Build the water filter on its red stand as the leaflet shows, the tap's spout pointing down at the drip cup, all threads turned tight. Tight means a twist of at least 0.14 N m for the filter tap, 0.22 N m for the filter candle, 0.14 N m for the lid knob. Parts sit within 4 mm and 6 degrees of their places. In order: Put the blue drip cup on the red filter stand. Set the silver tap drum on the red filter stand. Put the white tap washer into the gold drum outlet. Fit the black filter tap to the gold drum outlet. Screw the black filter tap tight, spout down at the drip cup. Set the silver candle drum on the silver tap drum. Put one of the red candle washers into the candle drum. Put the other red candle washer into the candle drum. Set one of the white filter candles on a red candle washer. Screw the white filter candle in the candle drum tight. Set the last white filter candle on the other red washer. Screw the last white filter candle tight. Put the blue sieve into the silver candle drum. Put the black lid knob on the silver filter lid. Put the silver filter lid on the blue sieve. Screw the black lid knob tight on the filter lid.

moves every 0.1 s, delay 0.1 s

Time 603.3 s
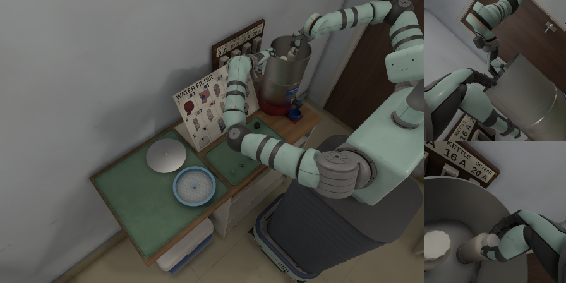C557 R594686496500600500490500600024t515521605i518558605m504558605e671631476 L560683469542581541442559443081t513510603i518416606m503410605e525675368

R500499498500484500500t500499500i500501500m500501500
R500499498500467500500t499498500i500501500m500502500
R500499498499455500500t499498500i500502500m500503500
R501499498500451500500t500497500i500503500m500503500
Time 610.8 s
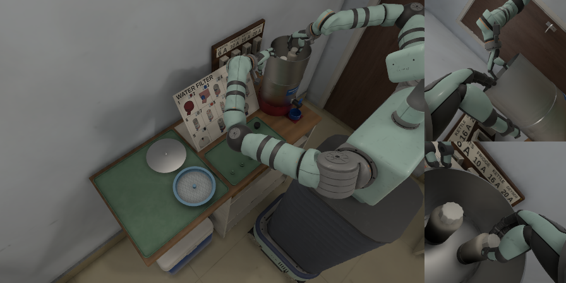C557 R594687496499600499453501588024t513521605i518557605m503558605e680633476 L560683469542581541442559443081t513510603i518416605m503410605e525675368

R500499499501542499500t502510498i499494499m500495499
R500498499501526499500t502512497i499492498m500494498
R501498499t502510497
R502498499500502499500t502507499i500495499m500495499
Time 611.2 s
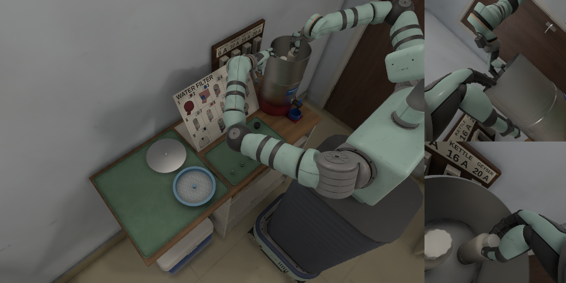C557 R594687496500600500491500600023t514522604i518557605m503558605e671630476 L560683469542581541442559443081t513510603i518416605m503410605e525675368

Rt501505499i500497499m500496499
Rt500506499i500496499
Rm500497499
R500499498500497500500t500503500i500498500m500499500 Li499510502
R500499498500492500500t500499500i500501500m500501500
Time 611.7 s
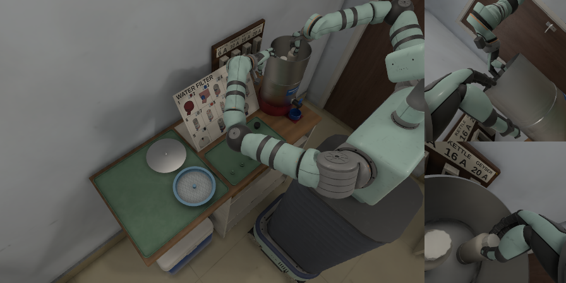C557 R594687496500600500491500600023t514521605i518557605m503558605e671630476 L560683469542581541442559443081t513510603i518416605m503410605e525675368

R501499498500477500500m500501500
R500499498499461500500t500498500i500501500m500502500e529508499
R500499499500453500500t500497500i500502500m500502500
R500498499500450500500t500496500i500504500m500504500
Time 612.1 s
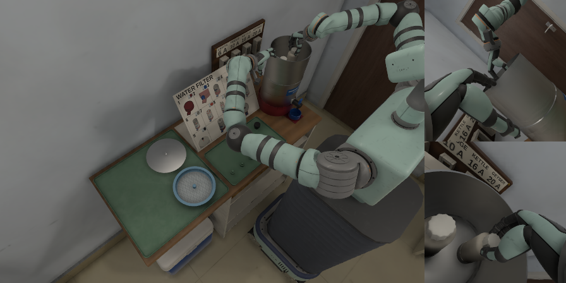C557 R594687496501600499450501587027t515520605i518559605m503560606e682634475 L561683469542581541442559443081t513510603i517416606m503410605e525675368

R500498499500450500500t500496500i500503500m500503500 Lm500501500
R500499499500450501500t499497500m500501500
R500499499499450501500t499499500
R500498499499452501500
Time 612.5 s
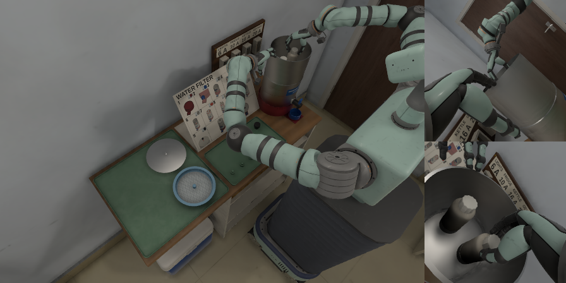C557 R594687496501600501404501528034t514516605i518562605m503563606e687639475 L561683469542581541442558443081t513510603i517416606m503410605e525675368

R500498499500467501500t499500500m501500500 Li501509501
hold
R500498498500498500500
Li500510502
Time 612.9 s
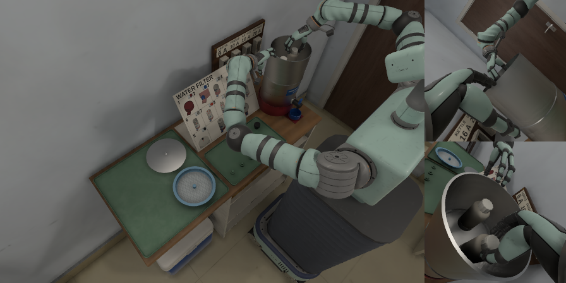C557 R594687496500600500401500490034t513516605i518562605m504563606e686642476 L560683469542581541442559443081t513510603i518416605m503410605e525675368

R500499499t500501500i500499500m500499500
R500499499500487500500t500506500i500495500m500494500
R500499499500466499500
R500499499500461500500t500503499i500499499m500499499
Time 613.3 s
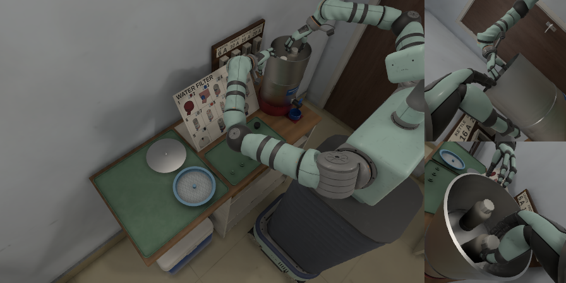C557 R594687496501600500403501474029t513518605i518560605m504560606e681645477 L561683469542581541442558443081t513510603i517416606m503410605e525675368

R499498499500471501500t499506498i500498499m500500499
R499498499500486500500t499511497i499495499m500499499
R499499499500497500500t499514497i499493499m500497499
R499498498500514500500
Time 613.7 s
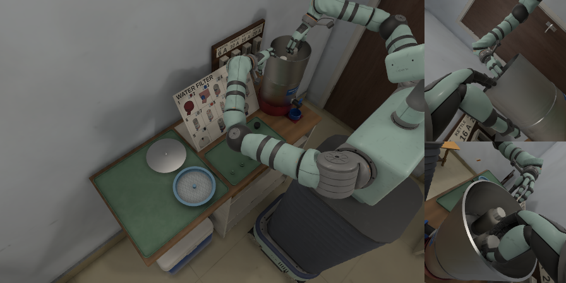C557 R594687496500600500418500442024t515521604i518556604m504558605e676647478 L560683469542581541442559443081t513510603i518417606m503411605e525675368

R499498498500532499500t499513497i500495499m500496499
R499499499500542499500t500514497i500495499e526484494
R499498499501545500500i500494499m500495499
R499498499501545500500
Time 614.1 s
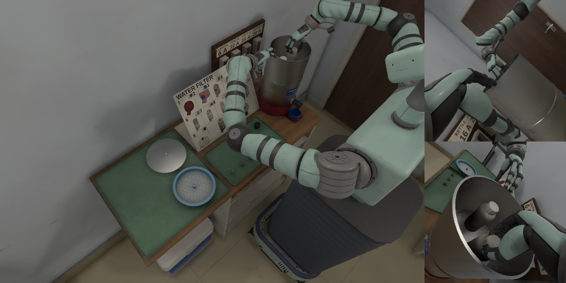C557 R594687496501600500401501488022t514522604i518555605m504558605e686641476 L560683469542581541442559443081t513510603i518417606m503411605e525675368

R499499500500545501500t501512497
R500499500500546501500t501510498i500495499m500495499
R500499500500546500500t501508498i500496499m500496499
R500499500500545500500t501506499i499497499m500496499
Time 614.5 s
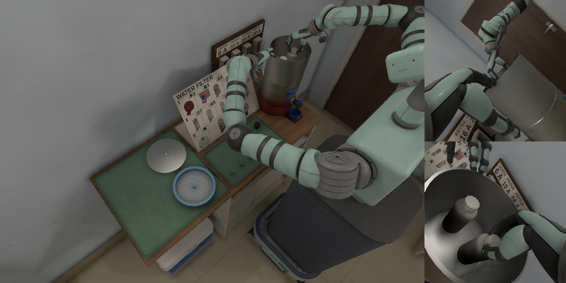C557 R594687496500600500416500554022t514523604i518556605m503559605e686635475 L560683469542581541442559443081t513510603i518416606m503411605e525675368

R501499500500546500500t501504499i499498499m500497499
R501499500500546499500t501503499i499498499
R501499500500545499500t501503499 Li499510502
R501499499501534499500t501505499i500495499m500495499
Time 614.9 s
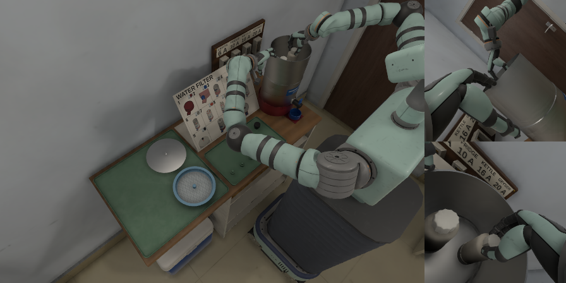C557 R593687496499600499470501595023t514522604i518557605m503559605e674630475 L560683469542581541442558443081t513510603i518416606m503411605e525675368

R501498499501515499500t501510498i500493499m500494499
Rt501512497i499492498m500494498
hold
Rt501509498i499495499
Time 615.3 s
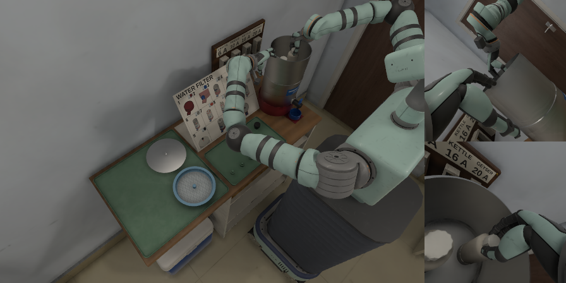C557 R594687496500600500491500600022t515523604i518556605m503558605e670629475 L560683469542581541442558443081t513510603i518416606m503411605e525675368

Rt500508498m500496499
Ri500496499 Lm500499500
R501499499t500505499i500497499m500497499
Rt500503499i500499499 Li499509501
Ri500498499
Rt500505499i500497499
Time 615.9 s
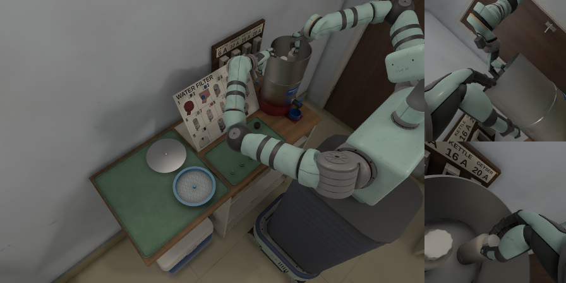C557 R594687496500600500491500600023t515522604i518557605m503558605e670629475 L561683469542581541442558443081t513510603i517415605m503410605e525675368

Rt500509498i499495499m501496499
Rt500512497i499493498m501495498 Li499510502
Rt500512497i499492498
Rt500512497m500494498 Li500511502m501500500
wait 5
Rt499511498i500494499 Lm500501500
hold
Lm499501500
Rt499508498i499495499m501496499
Rt499506498i499497499m501497499 Li499510502
Rt499503499i500498500m500498500
R501499500500496500500t500501500i500499500m500499500 Lm500499500
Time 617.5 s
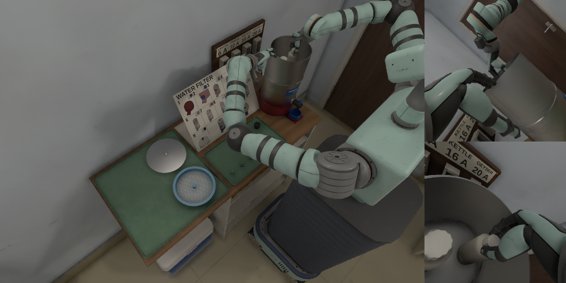C557 R594687496500600500491500600023t515522604i518556605m504558605e670629475 L560683469542581541442558443081t513510603i517416605m503411605e525675368

R502499500500489500500t500500501i501500500m499500500
R502499499500476500500t500499500i500501500m500501500
R501499499500463500500t499499500i500502500m500502500e528507499
R501499499500458500500t499498500i500503500m500503500
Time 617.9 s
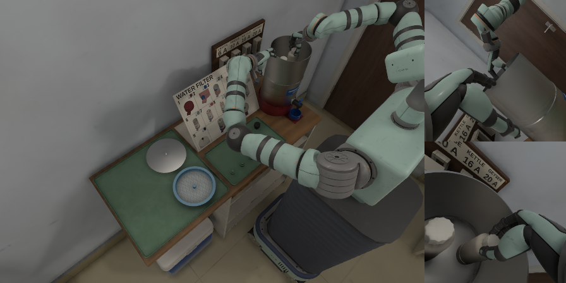C557 R594687496501600500457500590026t516520605i518558605m503559605e679632475 L561683469542581541442558443081t513510603i517416605m503410605e525675368

R500498499500457500500t498493500i500506500m500507500 Lm501500500
R500498499500456500500t497487499i500511500m500511500
R500499499500456501500t498485499i500514500m500514500
R500499499499457501500m500509500
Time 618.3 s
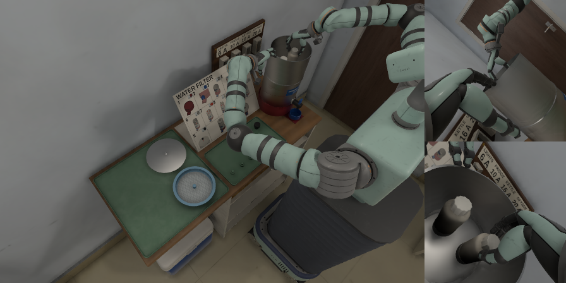C557 R594687496501600500411501545047t514509605i518568606m503570606e687636475 L561683469542581541442558443081t513510603i517416606m504410605e525675368

R500498500500461501500t499495500 Li500510502
R499497500500477501500
R499498499
hold
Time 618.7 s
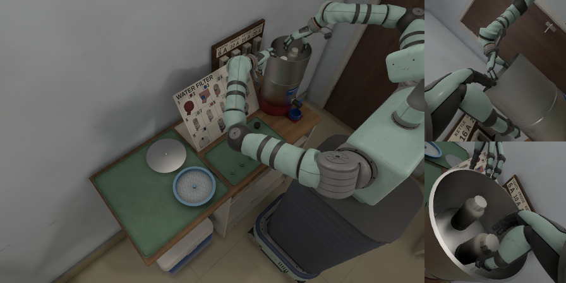C557 R594687496500600500401500510057t513504605i518574605m503574606e687639475 L560683469542581541442558443081t513510603i518416606m504410605e525675368

hold
hold
Lm499500500
Li500509501
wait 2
R500502498
R501506498 Li500510502
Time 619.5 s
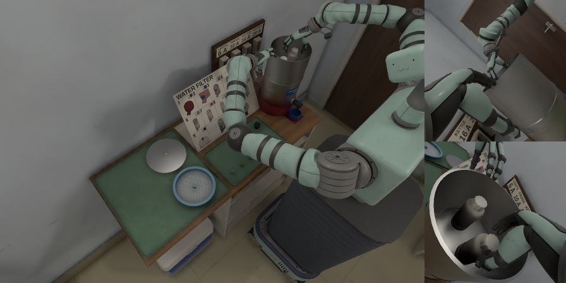C557 R594688496500600500401500511057t513504605i518574605m503574606e687639475 L561683469542581541442558443081t513510603i517416605m503410605e525675368

R501508498
R500508499
R500508499
R500507499
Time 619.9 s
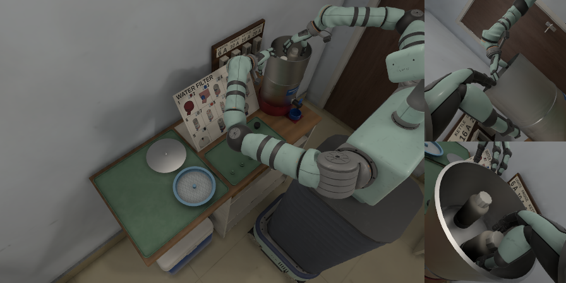C557 R595692496500600500401500511057t513504605i518574605m503574606e688641475 L561683469542581541442558443081t513510603i518416605m503410605e525675368

R500504499
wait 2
R500498498
Rt500501500i500499500m500498500
Rt500505500i500495500m500495500
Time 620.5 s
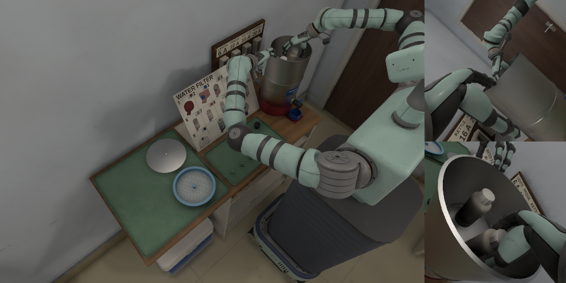C557 R595693496500600500401500511057t513504605i518574605m503574606e688641475 L561683469542581541442558443081t513510603i518416605m503410605e525675368

hold
Ri500495500m500495500
Rt500504500i500495500m500495500
Rt500504500i500495500m500495500
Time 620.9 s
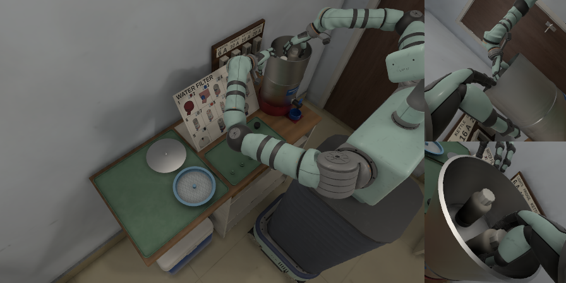C557 R595693496500600500401500511046t513509605i518568605m503568606e688641475 L561683469542581541442558443081t513510603i518416605m503410605e525675368

Rt500504500i500495500m500494500
Rt499500500i500499500m500499500
Rt500512499i499493499m500496499
Rt501526494i499484496m500492497
Rt503538488i499476493m501487496
hold
Rt503538487i499474493m501485496
hold
Rt502532490i499478494m500487496
Rt502527493i499482496m500489497
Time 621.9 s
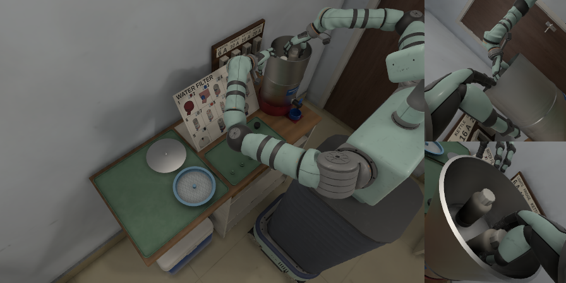C557 R595693496500600500401500511039t513512605i518564605m503565605e688641475 L561683469542581541442558443081t513510603i518416605m503410605e525675368

R500499500500504500500
R500499500500510500500
R500499499500513500500t502530492i499480495m501488497
R500499499500514500500t502534489i499477493m501487496
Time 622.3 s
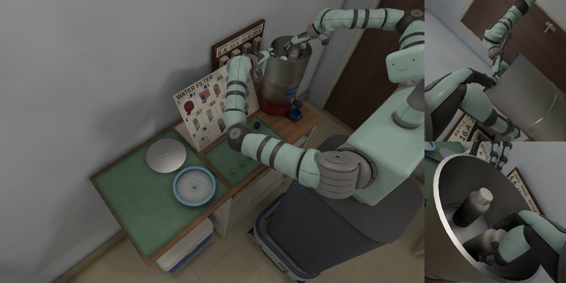C557 R595693496500600500403500523040t513512605i518564605m503565605e688640475 L561683469542581541442558443081t513510603i517416605m503410605e525675368

R500499500500510500500t502530492i499480495m501488497
Rt502527493i498482496m501489497
R500499499t502530492i498480495m500488497
Rt503534489i498478493m500486496
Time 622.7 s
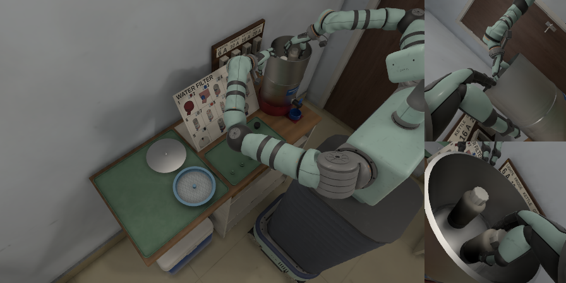C557 R594693496500600500405500531040t513512605i519564605m503565605e688639475 L561683469542581541442558443081t513510603i518416605m503410605e525675368

Rt504538487i498475493m500485496
R500499500501504500500
R500499500501510500500
R500499500500511500500
hold
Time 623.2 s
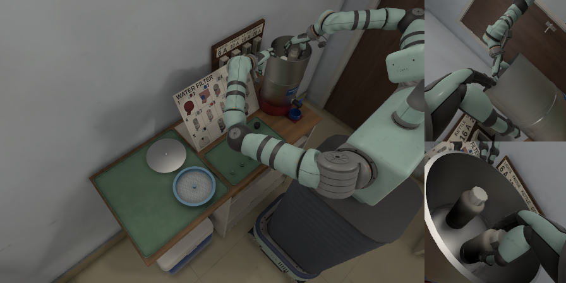C557 R594693496500600500408500539039t513512605i518564605m503565605e688639475 L561683469542581541442558443081t513510603i517416605m503410605e525675368

R500499500500502500500
hold
hold
R501499500500507500500
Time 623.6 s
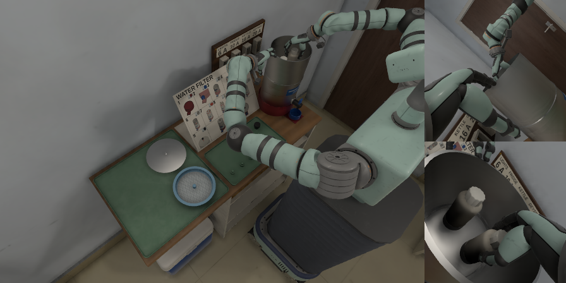C557 R594693496500600500409500542039t513512605i518564605m503565605e688639475 L561683469542581541442558443081t513510603i517416605m503410605e525675368

R501499500500513500500
R500499500500510500500
hold
hold
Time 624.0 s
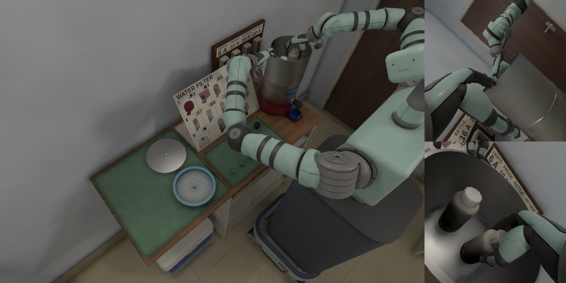C557 R594693496500600500415500553039t511512605i518564605m503565606e687638475 L560683469542581541442558443081t513510603i517415605m503410605e525675368

R501499500500506500500
R501499500500511500500
R501499500501509500500t508538486i499475492
Li501511502
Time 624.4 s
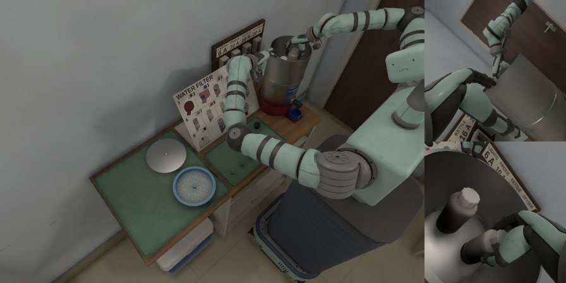C557 R594693496499600500420500560039t509512604i519563605m503565606e687638475 L560683469542581541442558443081t513510603i517415605m503410605e525675368

hold
hold
R501499500500504499500t510538486m500485495
R500499500500508500500
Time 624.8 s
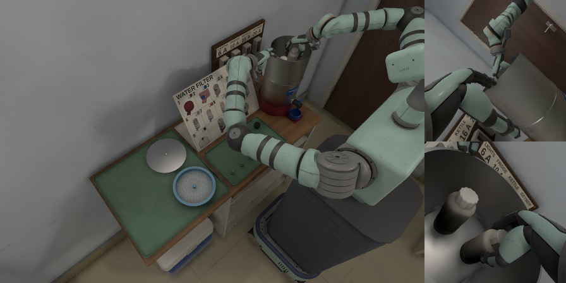C557 R594693496500600500422500563039t510512604i521563605m503565606e686638475 L560683469542581541442558443081t513510603i518416605m503410605e525675368

R500499500500506500500
Rt512539486i496476492
hold
hold
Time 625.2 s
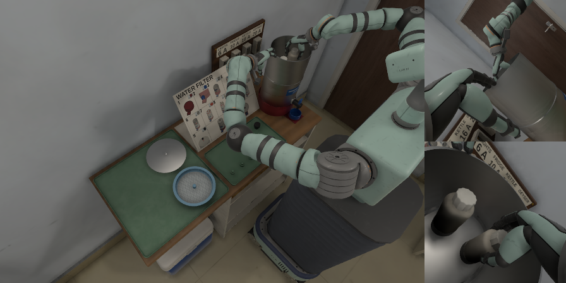C557 R594693496500600500425500566039t509512604i520563605m503565605e686637475 L560683469542581541442558443081t513510603i518416605m503410605e525675368

R501499500500505500500 Li500510502
R501499500500509500500 L500503499
R501499500500507500500t513539486
Li500511502
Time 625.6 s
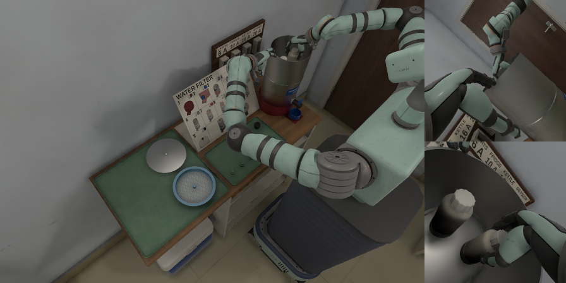C557 R594693496500600500429500571039t509512604i519563605m503565605e685637475 L560684469542581541442558443081t513510603i517415605m503410605e525675368

Lm501501500
Rt515539485
Rt513533491i498480495m500488497 L501501499
R501499500500496499500t505513499i499492499m500495499 L502493500
R500498500500490500500t499500500i500501500m500501500 L504484500i501511502
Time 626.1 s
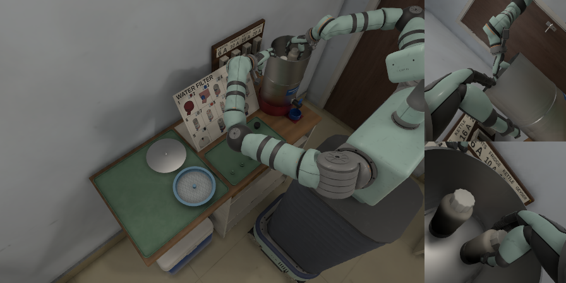C557 R594693496500600500427500568040t510511604i520563605m503565606e685637475 L561683469542581540442558443081t513510603i517421607m504410605e525675369

R500498499500492500500t499499500 L503485500i501498500
Rt498500499i500502500m500502500 Li500489498
Rt498499499i500502500m500503500 Li500487497
Rt499496499i500505500m500505500
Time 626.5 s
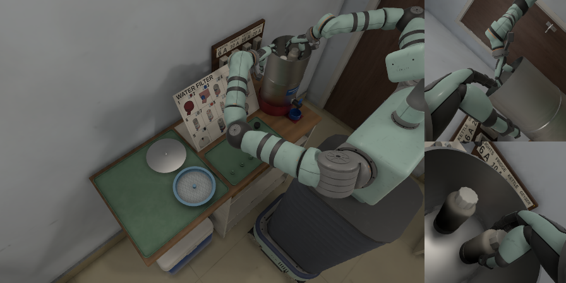C557 R594693496500600500422500563045t510508604i520566606m503567606e686638475 L561679469541582540441557443081t513510603i518415606m504410605e525672369

Rt501492500i499510500m500509500
Rt502495501i498507500m500506500
Rt503498501
R501498497t502502501m501500500
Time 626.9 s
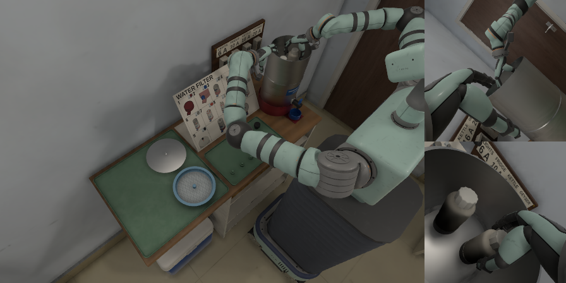C557 R594693497500600500422500563059t511502604i518574606m503574606e686638475 L561679469541582540441557443081t513510603i518411604m504410605e525672369

Rt501502500e497497500
hold
hold
hold
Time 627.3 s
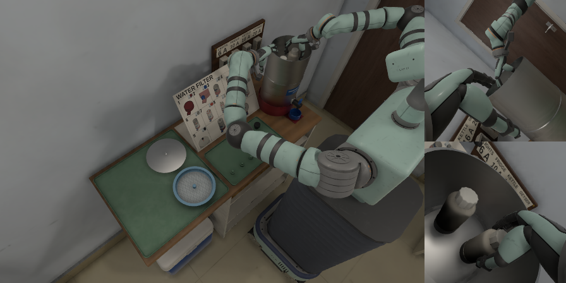C557 R595693496500600500422500563056t512505604i518574606m504574606e686636475 L561679469541582540441557443081t513510603i518411604m504410605e525672369

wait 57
Rt500505500i500496500m500495500
hold
Ri500496500m500495500
Rt500504500i500496500m500495500
Rt500504500i500495500m500494500
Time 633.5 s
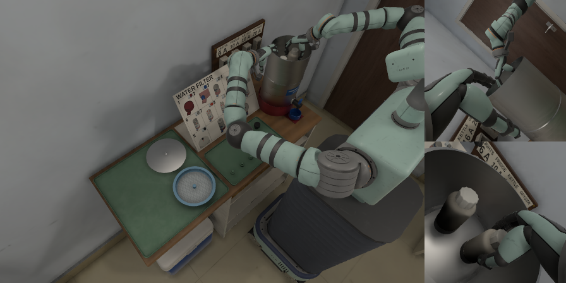C557 R595693496500600500422500563048t512509605i518570606m504569606e686637475 L561679469541582540441557443081t513510603i518411604m504410605e525672369

Rt500504500i500495500m500494500
Rt500499500i500495500m500499500
Rt500503500i500498500m500498499
Rt501512499i500494499m500495498
Rt502520497i500489498m500493498
Rt502522496i499487497m500492498
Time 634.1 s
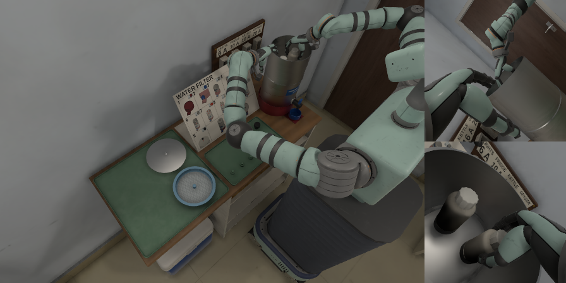C557 R595693496500600500422500563041t513512605i518565605m504566605e686637475 L561679469541582540441557443081t513510603i518411604m504410605e525672369

Rt501522496i499486497m500490498
hold
R500498499
Rm500491498
R500498498500501500500
R500498498500502500500
R500497498500503500500
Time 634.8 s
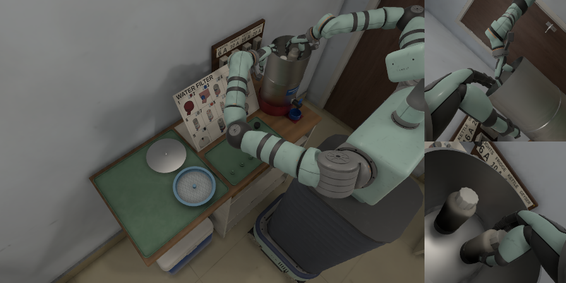C557 R594693496500600500423500564040t512512605i518564605m503565606e686637475 L561679469541582540441557443081t513510603i518411604m504410605e525672369

R499497497500503500500
R499497497500503500500
R499497497500504500500
R499497497501504500500
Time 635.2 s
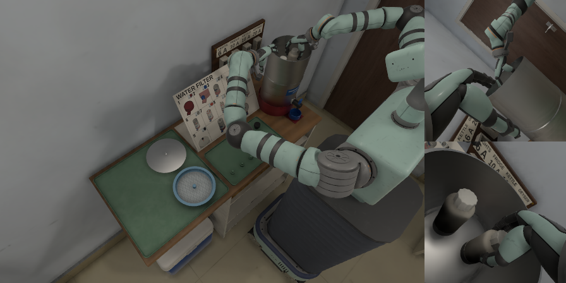C557 R594693496500600499427501568040t510512605i518564605m503565606e685636475 L561679470541582540441557443081t513510603i518411604m504410605e525672369

R499497496501503500500t505522496i500488498
R499497497500503500500
hold
hold
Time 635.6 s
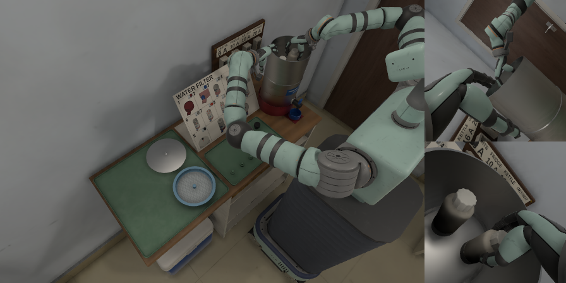C557 R594693495500600500429500571040t511512605i518564605m503565606e684636475 L561679469541582540441557443081t513510603i518411604m504410605e525672369

hold
Rt505520496i499489498m500492498
Rt502509499i499495499m500496499
Rt500499500i500501500m500501500
Rt500499500
Rt500499500i500502500m500502500
R500498498t500499500i500502500m500502500
Rt500497500i500504500m500504500
Rt501494500i500508500m500507500
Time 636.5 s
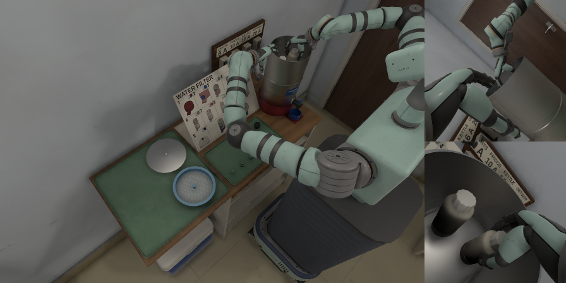C557 R594693495500600500429500571047t510508605i518567605m503568606e684636475 L561679469541582540441557443081t513510603i518411604m504410605e525672369

Rt502496500
Rt502498500m500503500
Ri499501500
hold
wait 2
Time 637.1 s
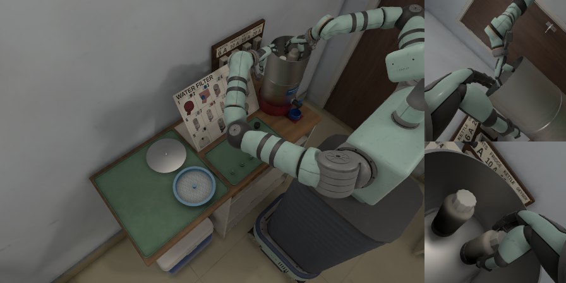C557 R594693495500600500429500571056t512504605i517573605m503574606e684636475 L561679469541582540441557443081t513510603i518411604m504410605e525672369

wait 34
Lm500501500
Li498500500m499513500
Li497500500m500540488
Li496500500m501547471
Li497500500m502537461
Li498500500m502517468
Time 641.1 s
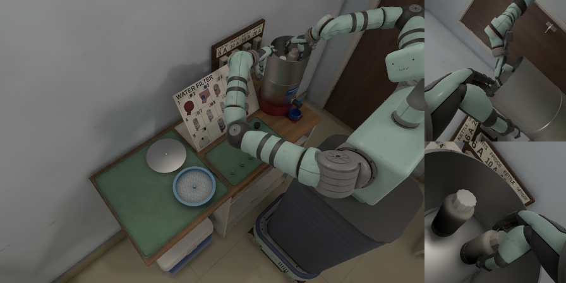C557 R594693495500600500429500571056t512504605i517573605m503574606e684636475 L561679469541582540441557443065t513510603i515411604m504454587e525672369

hold
Li499500500
hold
Rt501501500i500499500m500499500 Lt500497501i500501500
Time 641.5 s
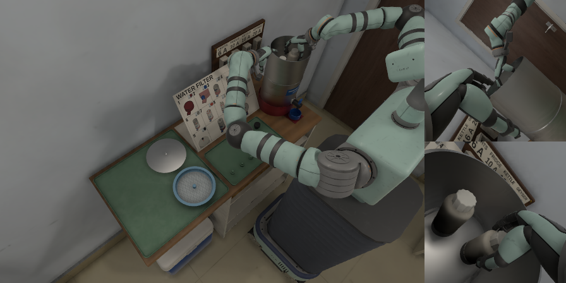C557 R594693495500600500429500571056t512504605i517573605m503574606e684636475 L561679469541582540441557443060t513510603i513411604m506464563e525672369

R500492498 L495496491t500491499i500506501
R500483498t501508500i500495500m500497499 L487493481t500486495i500511497
R500475498t500503500i500498500 L478492470500498499500t500485488i500515490
R500470498t500506500i500496500m500497500 L472493461499494497500t500488488i500513487
